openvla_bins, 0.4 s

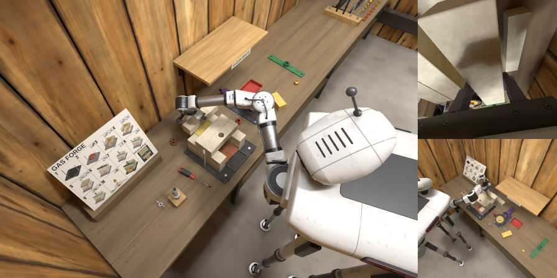R -46 -130 1335, 34 14 93, -76 -55 35, 56. Base. Camera 1252, -1 -53 -85

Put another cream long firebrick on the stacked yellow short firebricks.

134 145 120 129 129 126 99 128 128 128
